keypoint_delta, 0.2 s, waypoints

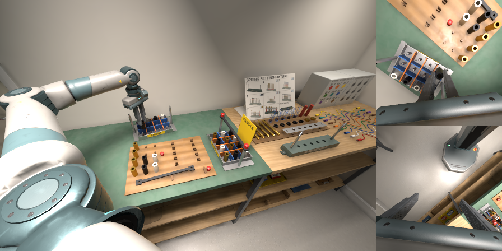R 455 274 60, 0 100 0, -80 0 60, 128. L -264 474 620, 0 100 -1, -46 -1 -89, 23. Base. Head 37 39. Camera 604, 0 63 78, 100 0 0

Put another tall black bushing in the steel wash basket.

R500500500500500500500500500 L471507562503500510495499495 B500500500
